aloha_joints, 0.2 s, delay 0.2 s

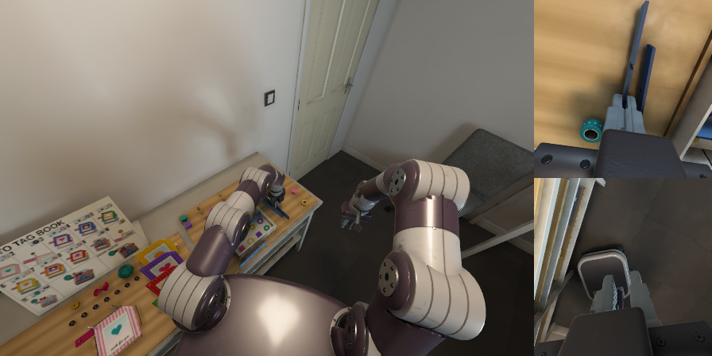R joints 6 23 35 92 1 30 -7, 443 -230 1021, 0 1 -100, 0 -100 -1, 20. L joints -11 79 5 56 0 40 -115, 577 92 868, 1 0 -100, -81 58 -1, 4. Torso joints 837. Base. Camera 21 16 1711, 65 14 -74, 21 -98 0
[-0.185, 1.375, 0.082, 0.970, 0.003, 0.704, -2.012, 0.05, 0.111, 0.401, 0.604, 1.606, 0.010, 0.526, -0.121, 0.21, 0.837, 0.000, 0.000, 0.000]

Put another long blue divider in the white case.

[-0.185, 1.364, 0.084, 0.977, 0.002, 0.706, -2.011, 0.00, 0.111, 0.401, 0.604, 1.606, 0.010, 0.525, -0.121, 0.21, 0.837, 0.000, 0.000, 0.000]
